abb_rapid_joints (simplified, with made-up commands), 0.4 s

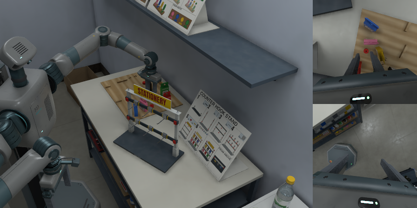R joints 102 83 -78 137 -71 105 -123, 354 -408 1014, 0 0 -100, 0 -100 0, 128. L joints 112 67 -123 96 -82 76 84, 572 502 872, 1 -1 -100, -85 53 -1, 41. Torso joints 635. Base. Camera 800 -1083 1999, -10 80 -60, 99 12 0
T_ROB_R: MoveAbsJ [102.2,83.2,-77.6,137.3,-70.5,105.2,-123.0], v10, fine, tool0;
T_ROB_R: g_MoveTo 128.0;
T_ROB_L: MoveAbsJ [111.7,66.6,-122.8,96.1,-82.2,75.7,83.8], v10, fine, tool0;
T_ROB_L: g_MoveTo 40.8;
Set_torso [635.2];
Set_base [0.0,0.0,0.0];

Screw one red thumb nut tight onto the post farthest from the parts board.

T_ROB_L: MoveAbsJ [105.4,65.4,-123.4,93.2,-84.4,69.8,88.7], v150, fine, tool0;
